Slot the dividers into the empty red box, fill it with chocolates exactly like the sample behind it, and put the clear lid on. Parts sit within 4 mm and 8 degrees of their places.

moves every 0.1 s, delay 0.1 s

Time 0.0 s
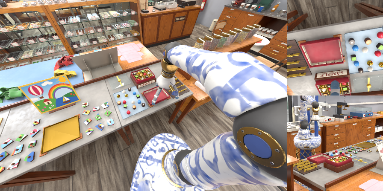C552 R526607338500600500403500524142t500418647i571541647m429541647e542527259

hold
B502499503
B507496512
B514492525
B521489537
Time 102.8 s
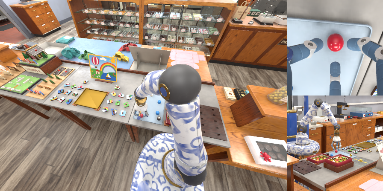C552 R494667336500600499422500562042t500471646i525515647m475515647e520540292

R500510500t500502500i498498500m503498500
R500519499t500508500i496497500m505497500
R500516500t500510500i496497500
R500508500t500505500i495498500m505497500
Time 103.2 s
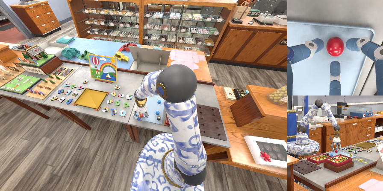C552 R494671336500600499422500562037t500474646i523513647m477513647e519542295

R500503500t500503500i495498500m505497500
Rt500501500i499500500m501499500
Rt500504499i496498498m505497498
Rt500506497i493496496m507496496
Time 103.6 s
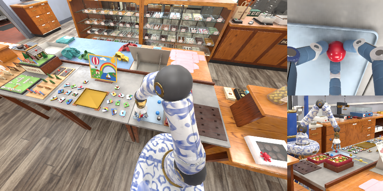C552 R494673336500600499422500562028t500480647i520511647m481511647e518543296

Rt500505498i493496497
R501498499t500506498i493496497m507496497
R501489499
R503480499
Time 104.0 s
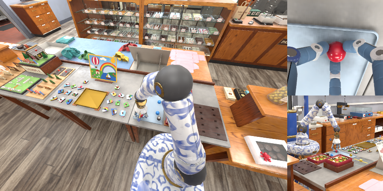C552 R494673336500600499422500562026t500481646i519511646m482511646e518543296

R514475497t500505498
R527475495500499500500
R538484493500498500500
R545494491500498500500
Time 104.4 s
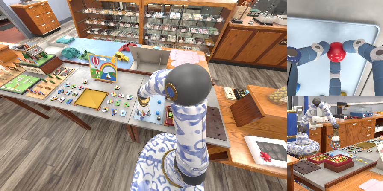C552 R501663335499600500421500562025t500482646i519511646m482511646e525537289

R548498490500497499500
R548499490500497499500
R548500490499497500500
R548501490499497500500
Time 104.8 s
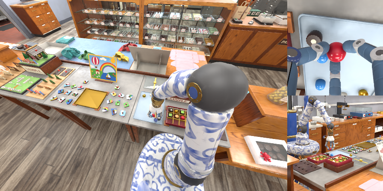C552 R521661331499600500419499559025t500482646i519511646m482510646e535533283

R545501491500498499500
R542502491500498499500
R535505493
R528509495
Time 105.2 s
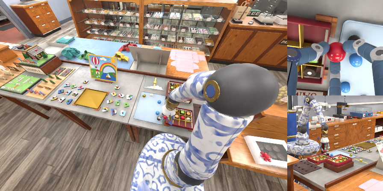C552 R541662327499600500417499555025t500482646i519511646m482510646e542532281

R518514497
R508515498m507498498
R502509499
hold
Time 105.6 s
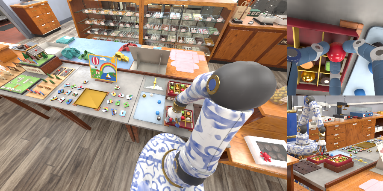C552 R550668325499600500417499555025t500482646i519511646m482511646e545533285

R500500500
hold
Rt500504499i495498499m505497498
R501501500t500501499i498499499m502499499
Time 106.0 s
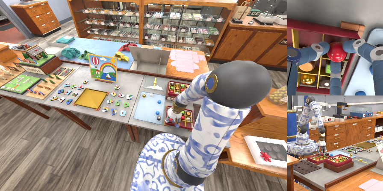C552 R550668325499600500417500555025t500482646i519511646m482511647e546534286

R502502500t500499500i501500500m499500500
Rt500499500i501500500m499501500
Rt500498500i502501500m498501500
R500498500t500497500i502501500m498501500
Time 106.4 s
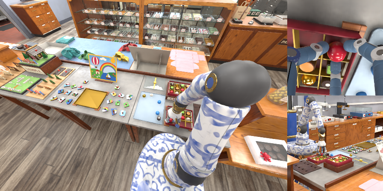C552 R551669325499600500417500555028t500481646i520512646m481512647e546534287

R500494501t500492500i505503500m495503500
R497486505t500492500m495503500
R494480512500501500500i503502500m496502500
R487484525500507500500m498500500
